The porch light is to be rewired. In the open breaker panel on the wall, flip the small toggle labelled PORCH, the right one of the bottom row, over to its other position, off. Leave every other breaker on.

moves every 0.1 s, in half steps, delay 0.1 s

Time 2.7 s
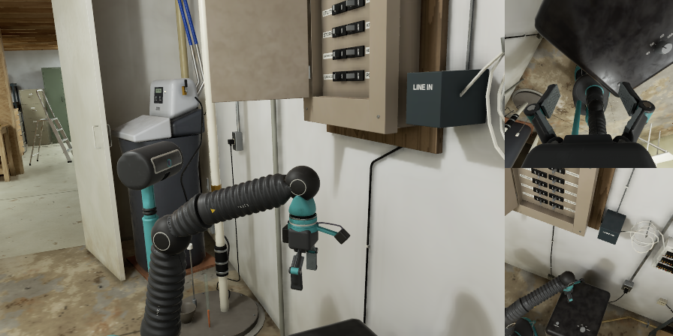C511 R529611483500600500458500409096e446592514

hold
R500492504500498496500
R502478510500498490500
R501460518499496480500
R503448522499494474500
R501436528499492470500
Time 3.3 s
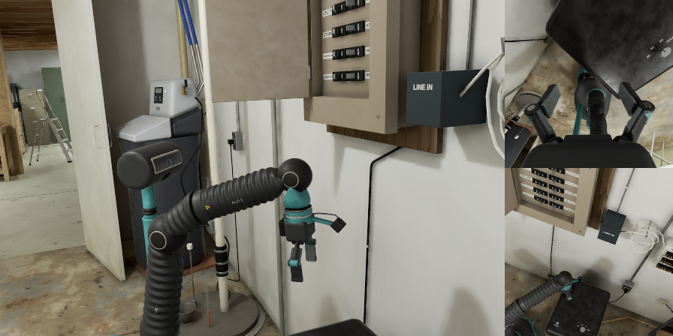C511 R530605485510599500460504409096e444591515

R504432532498492466496
R502426536498490462500
R504426534500490462483
R506424534500490462500
R506424534500492462483
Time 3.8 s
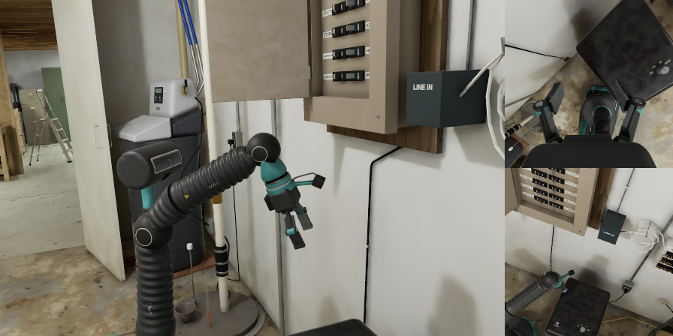C511 R531585495544590501472515405079e432590519

R506424534498492464500
R506424536498490462482
R508426536500490462500
R508426536500490462482
R510426537500490462500
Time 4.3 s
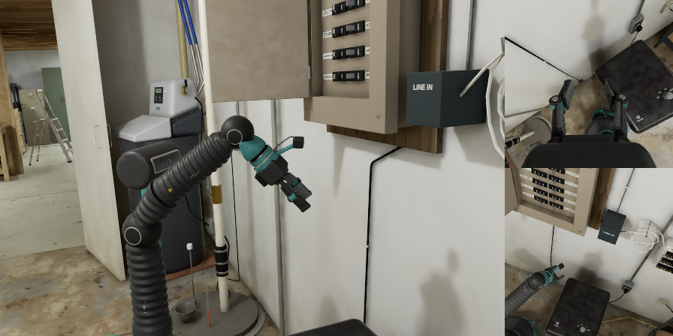C511 R533567504569573504484520403052e426590521

R508424536498490462482
R512424537498492462500
R512424537500492462482
R514426537500490462500
R514426539500490462480
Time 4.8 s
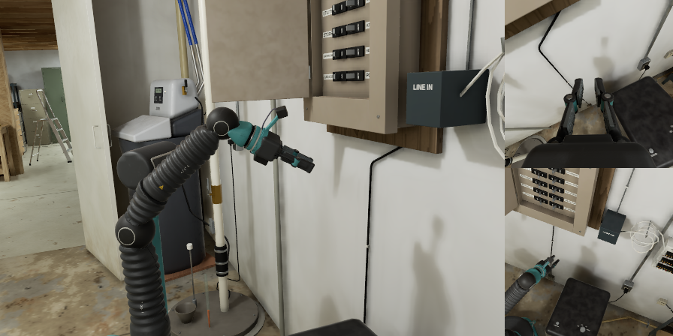C511 R536546513588546509499521402015e420590522

R516426539500490462500
R516426539498490462500
R518428539498490462500
R518428541500490462500
R522428539500490462500
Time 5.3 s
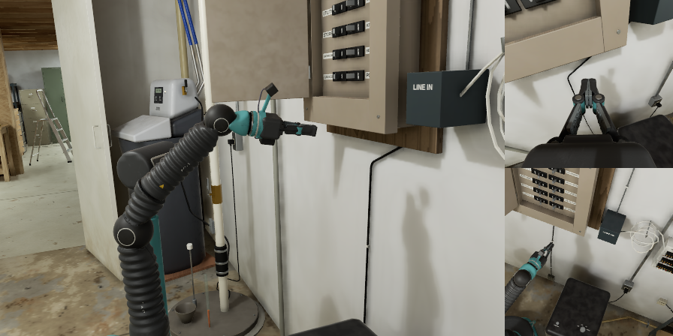C511 R541525525598511518516517403000e420590521

R524430539498490462500
R528432541498490462500
R528432541500490460500
R530438539500492462500
R530446536500492466500
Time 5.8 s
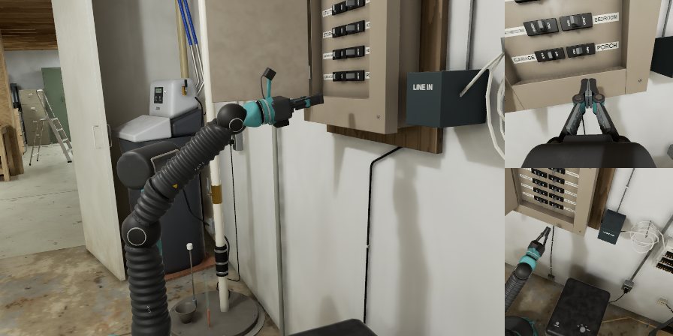C511 R547508535595481526527509404000e425590520

R527454531499492472500
R525464525499494476500
R519472521499496482500
R515482515499496488500
R510488508500498492500
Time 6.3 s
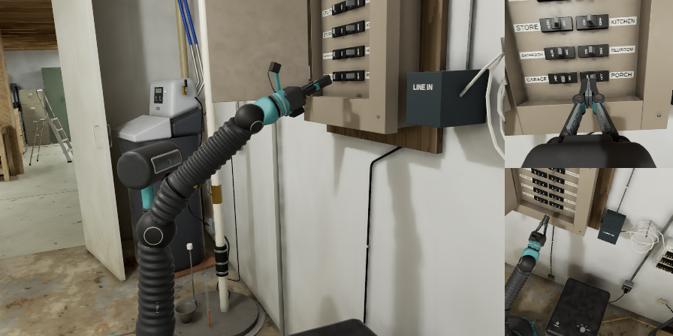C511 R553498541587462530533501406000e435590520

R508494504500498494500
hold
hold
hold
R502500504
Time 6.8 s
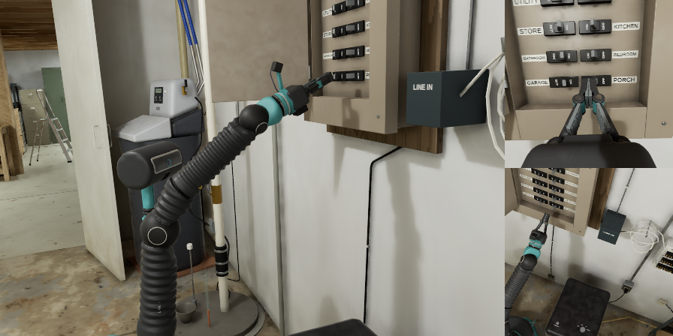C511 R554497542586459531534500406000e438590521

R505500520
R512502535
R525504531
R533502520
R537500514
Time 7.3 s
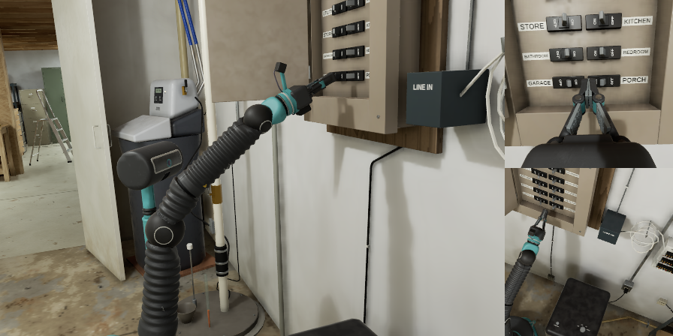C511 R558497548586459531534500406000e441591522

R531498512
R524500507
R516500501
R510498492
R511500486
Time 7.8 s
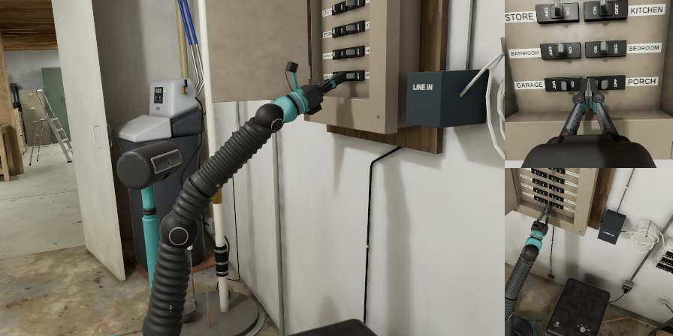C511 R565497549586459531534500406000e451592523

R509500484
R507500484
R505500484
R505500486
hold
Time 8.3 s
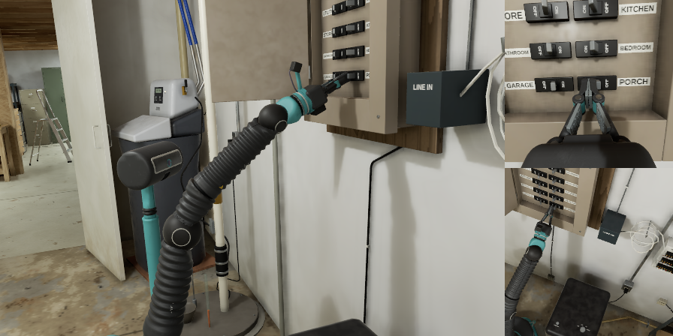C511 R566497546586459532535500406000e452593522

hold
hold
R490500496
R476502491
R455510484
R441524477500500500540
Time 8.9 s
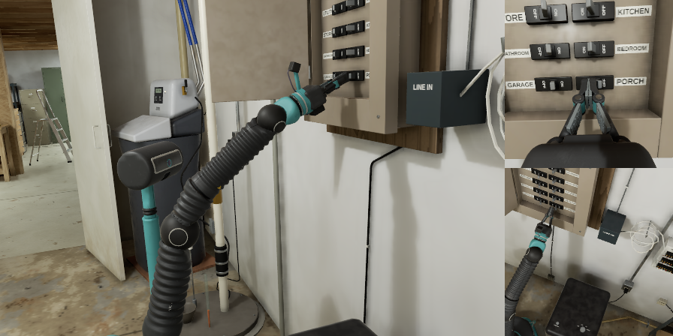C511 R563497544586459531534500406000e445591521

R423534470500500500540
R415542468500500502540
R419538470500500502540
R433534475500500502540
R455526482500500502540
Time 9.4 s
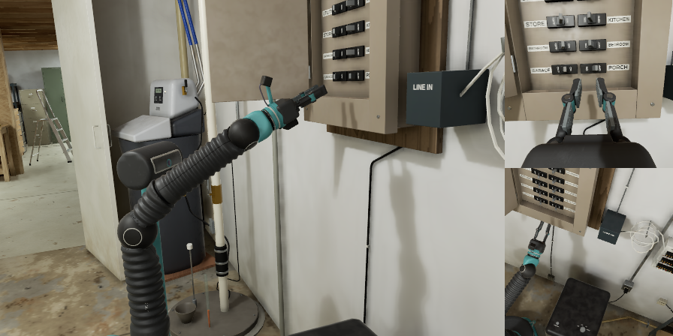C511 R543507537586459531535500406046e416591521

R471514489500500500540
R488508493498500500528
R494502498
hold
hold
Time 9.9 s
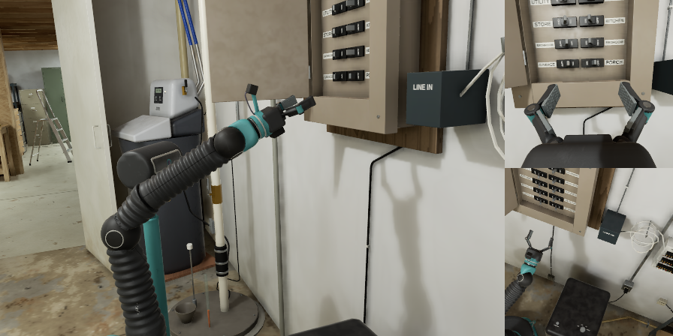C511 R538509535585459532535499406096e411591521

hold
hold
hold
hold
hold
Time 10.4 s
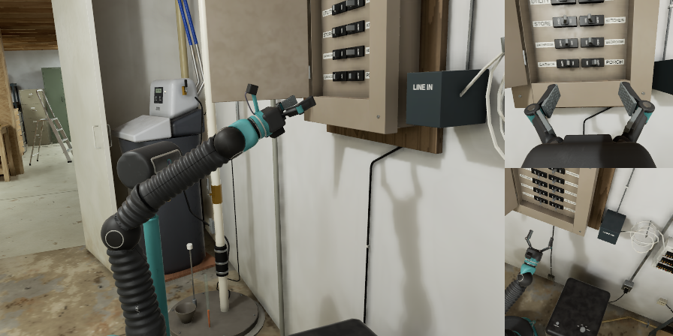C511 R538509535586459532535499406096e411591521

hold
hold
hold
hold
hold
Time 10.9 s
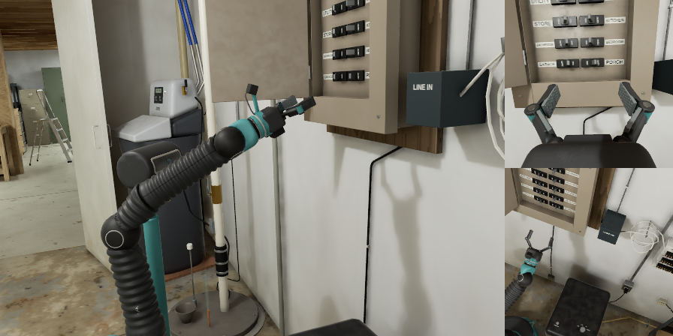C511 R538509535586459532535499406096e411591521

done
